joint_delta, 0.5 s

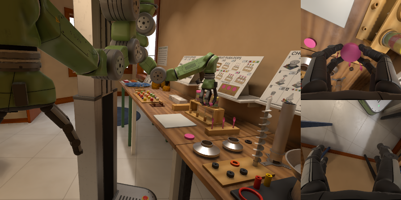R joints 92 -17 79 55 112 158 -25, 67 -603 238, 0 0 -100, 71 70 0, 126, tips 18 -74 147, 18 74 147, -18 74 147, -18 -74 147. L joints 3 -11 47 80 121 144 -9, 485 223 163, 8 3 -100, 62 78 8, 36, tips 19 25 146, 18 -26 146, -18 -25 146, -18 25 146. Torso joints 790. Base. Camera 317 -829 415, -17 95 -24, 98 19 5

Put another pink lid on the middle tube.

Ri500500500m500500500 L612594534446471529491485t499480493i500532487m500530488r500470487 B500500500
